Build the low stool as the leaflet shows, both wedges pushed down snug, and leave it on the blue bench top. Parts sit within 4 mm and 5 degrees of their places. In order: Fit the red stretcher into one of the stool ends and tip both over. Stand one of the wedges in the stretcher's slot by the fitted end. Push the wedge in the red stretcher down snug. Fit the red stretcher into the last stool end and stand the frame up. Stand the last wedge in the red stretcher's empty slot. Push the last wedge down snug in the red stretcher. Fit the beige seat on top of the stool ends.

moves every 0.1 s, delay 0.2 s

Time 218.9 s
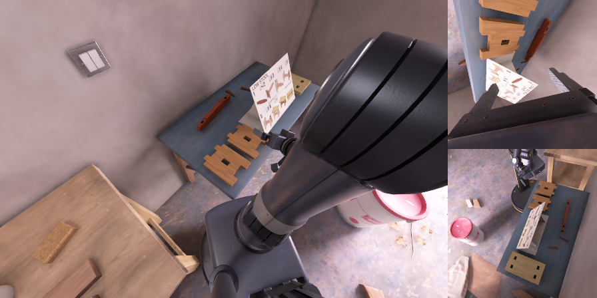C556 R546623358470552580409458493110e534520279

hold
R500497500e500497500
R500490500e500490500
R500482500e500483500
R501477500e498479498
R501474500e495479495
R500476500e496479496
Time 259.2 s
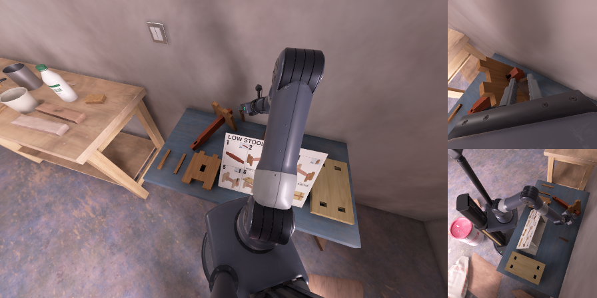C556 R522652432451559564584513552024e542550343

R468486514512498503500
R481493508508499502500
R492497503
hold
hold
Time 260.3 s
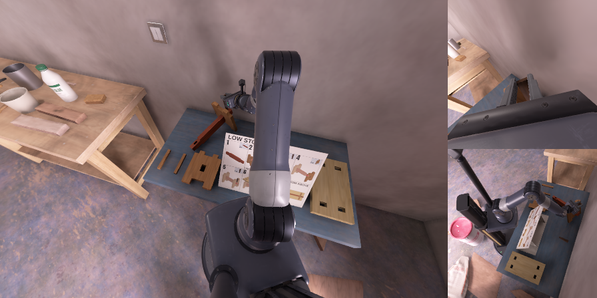C556 R501643440443537573579502561024e533553347

R498505499
R500504500
R501504500
R501503500
R500502501
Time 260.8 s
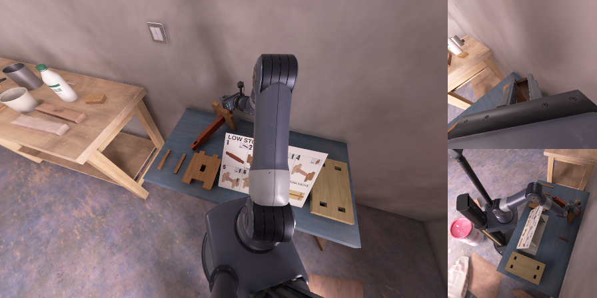C556 R499646441440538571577502564024e533556349

R498500501501500500500
R501498497505498504500
R505497493509496509500
R509497491510495511500
R509497491510495510500
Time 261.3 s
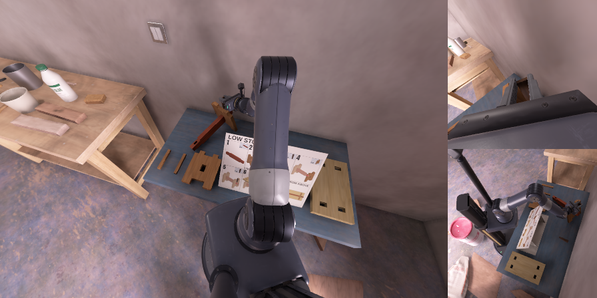C556 R500647441437532571576502566024e534557350

R508498491510496510500
R508499492510496510500
R505502495507497507500
R503504498
R502506499
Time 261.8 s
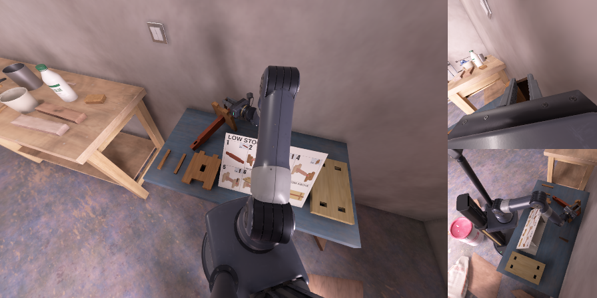C556 R504646436428506569569504572024e540566356

R502508499
hold
hold
hold
R500501500498501498500
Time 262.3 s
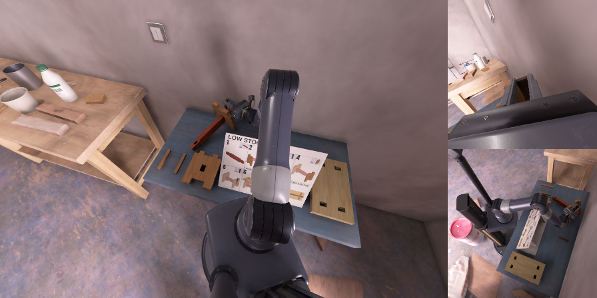C556 R505647437427503569569503572024e542570358

R499498501497501497500
R497495502495503494500
R495493503493504492500
R494494503491505490500
R494494504490506489500
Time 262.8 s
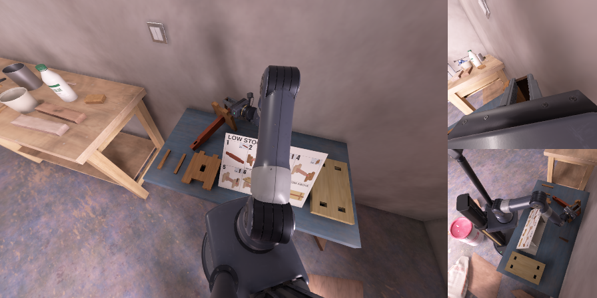C556 R503646437431514571572503570024e539564354

R495493503491506489500
R496494502492506491500
R498496501494504493500
R499497501496502496500
R500497500498501498500
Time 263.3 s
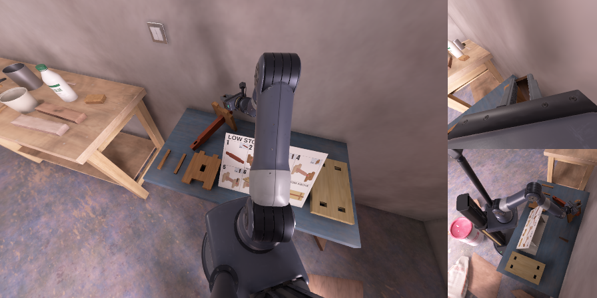C556 R501643439442536573579500562024e533553347

hold
R501499499
hold
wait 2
R499503499
R498506498
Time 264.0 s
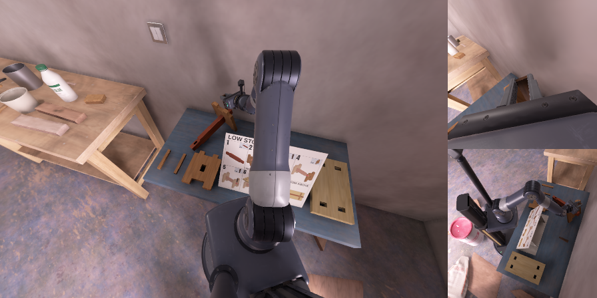C556 R501643440444538573579499561024e533552346

R497508497
R497508497
R499506498
R500504500
R501503500
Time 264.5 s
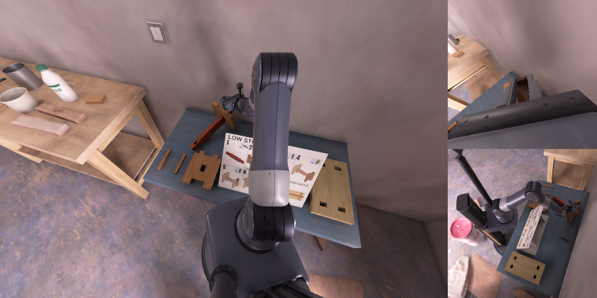C556 R500647439444538573579499561024e532554348

R501503500
R500502501
R498500502501500501500
R501498498505498504500
R505497493509496508500
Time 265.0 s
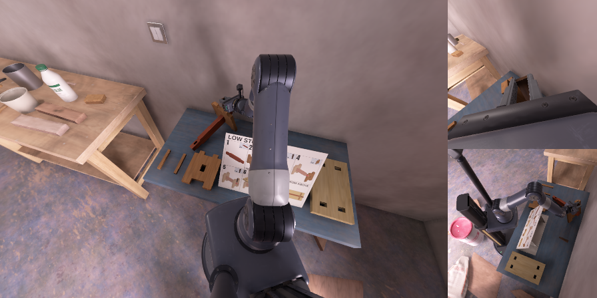C556 R500648440444538573579499561024e532555349

R508498491511495510500
R507498491511495510500
R507499491510496510500
R507499492510496509500
R506501495507497506500
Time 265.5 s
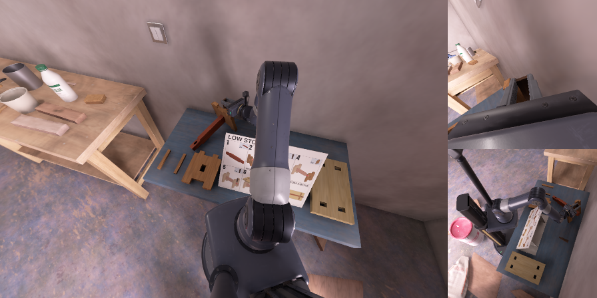C556 R503648436433514573574501567024e538564354

R503504498
R502506499
R502508499
R501508500
hold
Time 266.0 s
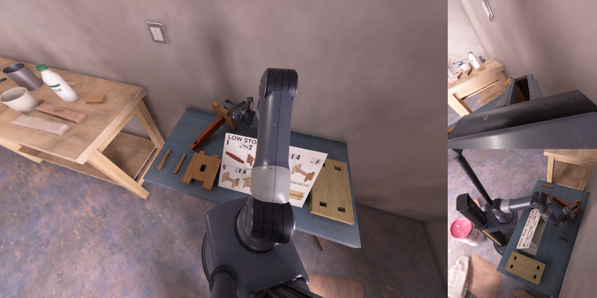C556 R504648435431504572572500569025e540569357

hold
hold
R499501500498501498500
R499498502498501497500
R497496503495502495500
R496494504493503492500
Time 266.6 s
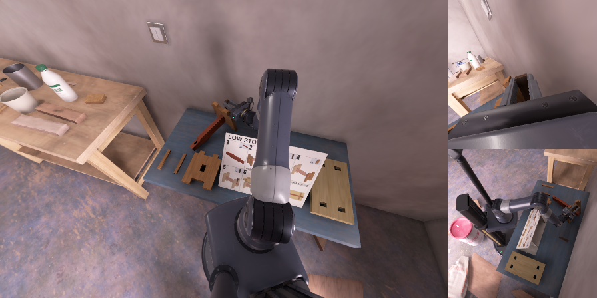C556 R504649435431506572573500569024e540568357

R494493505490503489500
R494493505489504489500
R496493504490504489500
R497494503492504491500
R499495503494503493500
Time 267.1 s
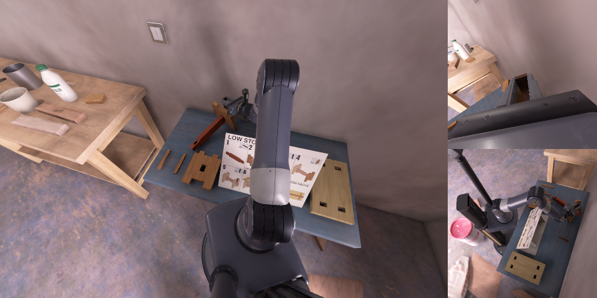C556 R502646438438528574576498565024e535556349

R500496501497502496500
R500497500499501498500
hold
hold
R501499500
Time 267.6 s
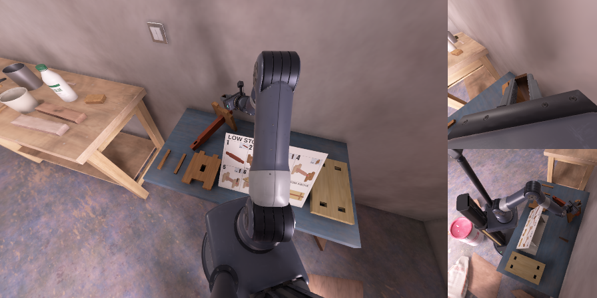C556 R501644439444539573578495562024e533552346

R501500499
R500503499498500500500
R500507498497500500500
R500508498496501500500
R500508498497501500500
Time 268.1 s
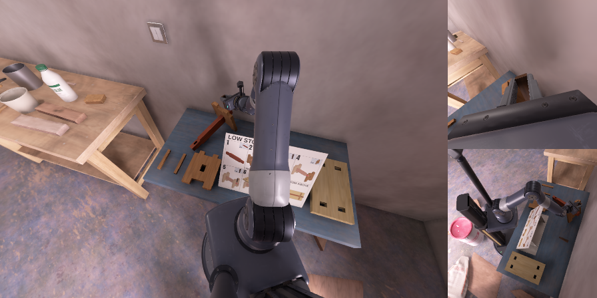C556 R501646439444541572578497562024e533553347

R500506499498500500500
R501505499
R502504500
R501504500
R499502502
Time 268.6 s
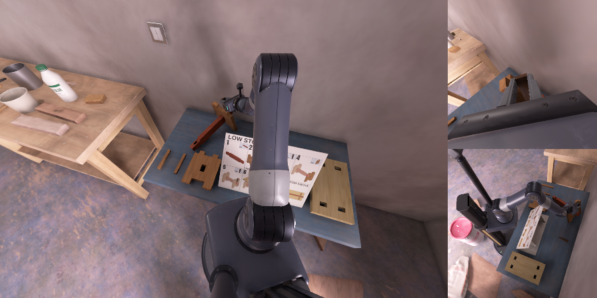C556 R501650439445543571579499562024e533555348

R497500503501500501500
R499498499505498505500
R504497494509496509500
R507497492510496510500
R507498491511496510500
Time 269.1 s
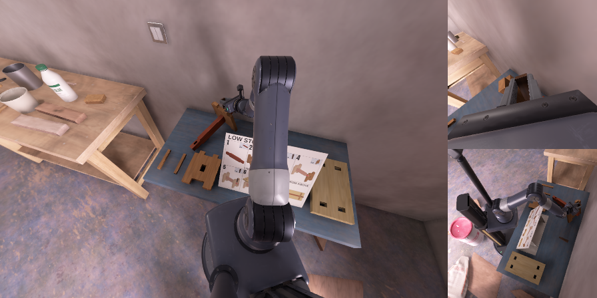C556 R501650439440535572577500564024e534558351

R507499491511495510500
R507499492510495510500
R506501495506497506500
R503504498
R502506499500500500500
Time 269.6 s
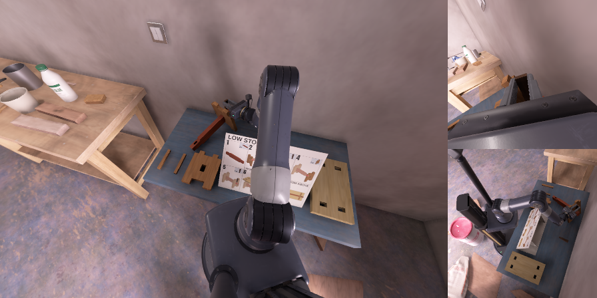C556 R505650436431511571572501569024e540567356

R502506499
R501505499
hold
hold
hold
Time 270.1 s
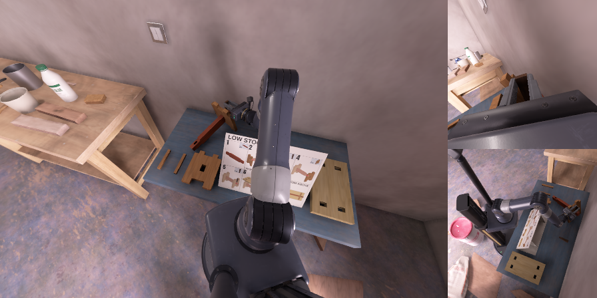C556 R505651436431510571572501570024e541569357

R500501499
R500500499500500500510
R500499499500500501505
hold
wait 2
R501494499
